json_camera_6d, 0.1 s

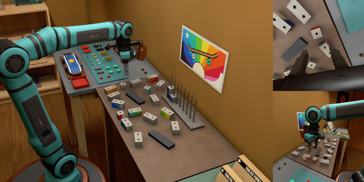R -53 -106 1469, 6 84 54, -11 -53 84, 50. Camera 801, 0 -85 -53
{"arm": {"position": [-0.053, -0.106, 1.469], "rotation": [-0.992, 0.110, -0.057, -0.107, -0.528, 0.843], "gripper": 0.050}}

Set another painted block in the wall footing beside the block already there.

{"arm": {"position": [-0.080, -0.061, 1.441], "rotation": [-0.914, 0.319, -0.252, -0.386, -0.491, 0.781], "gripper": 0.050}}
